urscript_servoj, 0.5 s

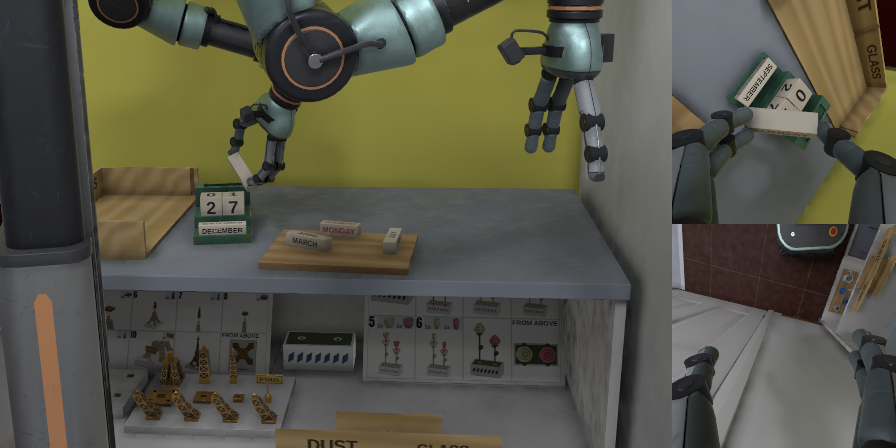R joints 15 -10 100 -10 -115 -92, 482 -188 288, 0 0 -100, 0 100 0, 126, tips 0 -75 146, 12 74 147, -12 74 147. L joints -23 33 96 11 -100 -52, 187 497 140, -43 37 -82, -42 72 54, 60, tips 0 39 145, 12 -38 147, -12 -38 147. Torso joints 945. Base. Camera 21 -1159 519, 19 94 -29, 98 -20 -1
servoj([0.2653, -0.1663, 1.7416, -0.1769, -2.0049, -1.6017]) # right
rq_move(0) # right
set_thumb([0.000, -0.075, 0.146]) # right
set_index([0.012, 0.074, 0.147]) # right
set_middle([-0.012, 0.074, 0.147]) # right
servoj([-0.3996, 0.5753, 1.6762, 0.2003, -1.7493, -0.8992]) # left
rq_move(134) # left
set_thumb([0.000, 0.039, 0.145]) # left
set_index([0.012, -0.038, 0.147]) # left
set_middle([-0.012, -0.038, 0.147]) # left
set_torso([0.945])
set_base([0.000, 0.000, 0.0000])

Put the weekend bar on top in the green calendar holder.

servoj([0.2657, -0.1663, 1.7407, -0.1770, -2.0045, -1.6016]) # right
servoj([-0.5118, 0.5677, 1.7229, -0.0160, -1.6183, -1.6085]) # left
rq_move(164) # left
set_thumb([0.000, 0.024, 0.143]) # left
set_index([0.012, -0.024, 0.145]) # left
set_middle([-0.012, -0.026, 0.145]) # left
set_base([0.000, 0.000, -0.0004])
